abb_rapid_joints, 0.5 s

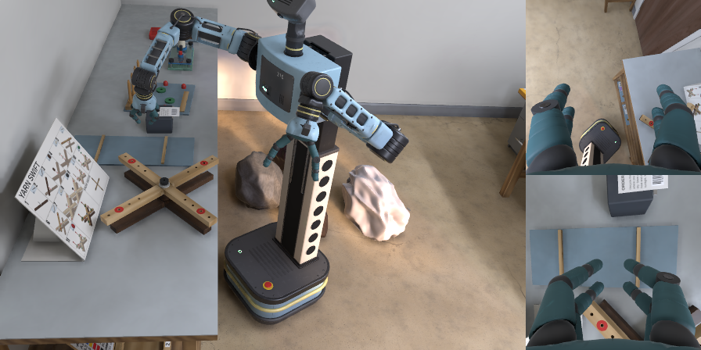R joints 111 45 -125 94 -87 88 74, 487 -319 181, -10 -35 -93, -87 49 -9, 27, tips 19 -22 131, 19 22 131, -19 22 131, -19 -22 131. L joints 130 91 -89 114 -97 109 -23, 402 471 436, 42 24 -88, 73 -67 16, 112, tips 19 66 131, 19 -66 131, -19 -66 131, -19 66 131. Torso joints 756. Base. Camera 1076 1238 1196, -48 -63 -61, -83 56 7
T_ROB_R: MoveAbsJ [110.7,45.2,-124.5,93.6,-87.2,88.1,73.8], vmax, fine, tool0;
T_ROB_R: g_MoveTo 27.4;
T_ROB_R: Set_thumb [18.7,-21.8,131.2];
T_ROB_R: Set_index [18.6,21.8,131.1];
T_ROB_R: Set_middle [-18.6,22.0,131.1];
T_ROB_R: Set_ring [-18.6,-22.1,131.3];
T_ROB_L: MoveAbsJ [129.7,91.2,-88.8,114.4,-97.3,109.4,-23.2], vmax, fine, tool0;
T_ROB_L: g_MoveTo 111.7;
T_ROB_L: Set_thumb [18.6,66.1,131.0];
T_ROB_L: Set_index [18.6,-66.1,131.1];
T_ROB_L: Set_middle [-18.6,-66.1,131.1];
T_ROB_L: Set_ring [-18.6,66.1,131.0];
Set_torso [756.5];
Set_base [0.0,0.0,0.0];

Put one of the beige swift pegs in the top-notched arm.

T_ROB_R: MoveAbsJ [112.6,62.3,-127.7,96.8,-105.0,94.1,53.8], vmax, fine, tool0;
T_ROB_R: g_MoveTo 27.6;
T_ROB_R: Set_thumb [18.8,-21.7,131.3];
T_ROB_R: Set_index [18.6,21.7,131.2];
T_ROB_R: Set_middle [-18.6,21.8,131.1];
T_ROB_R: Set_ring [-18.6,-21.9,131.3];
T_ROB_L: MoveAbsJ [129.7,91.1,-88.8,114.4,-97.3,109.3,-23.2], vmax, fine, tool0;
Set_base [-0.1,0.1,0.0];
